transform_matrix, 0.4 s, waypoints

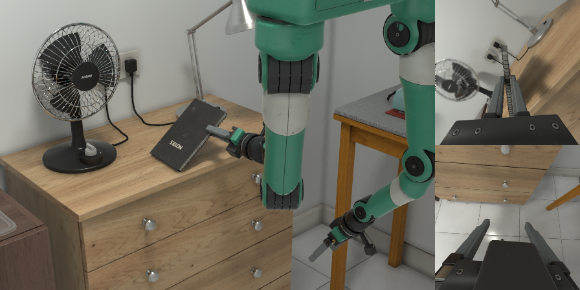R 209 -199 548, 57 0 -82, -2 -100 -2, 80. L 471 -12 896, 100 -2 -5, -5 -62 -78, 13. Camera -823 1084 1613, 69 -60 -41, -66 -75 -1
right matrix: 0.823 -0.024 0.567 0.209 -0.031 -1.000 0.002 -0.199 0.567 -0.019 -0.823 0.548; gripper: 0.080
left matrix: 0.018 -0.055 0.998 0.471 -0.786 -0.618 -0.019 -0.012 0.618 -0.785 -0.054 0.896; gripper: 0.013

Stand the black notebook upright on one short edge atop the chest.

right matrix: 0.823 -0.025 0.568 0.210 -0.031 -1.000 0.001 -0.200 0.567 -0.019 -0.823 0.548
left matrix: 0.046 -0.065 0.997 0.487 -0.415 -0.909 -0.040 0.027 0.909 -0.412 -0.069 0.937; gripper: 0.000
